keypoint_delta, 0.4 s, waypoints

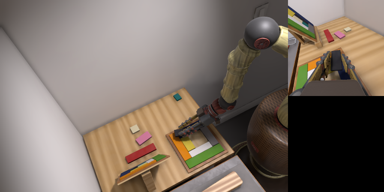R 39 1170 643, -78 60 -17, -9 16 98, 38. Base. Camera 1239, -12 79 60, 99 14 0

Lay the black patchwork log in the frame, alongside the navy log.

R564513515534499454506497430 B500500499
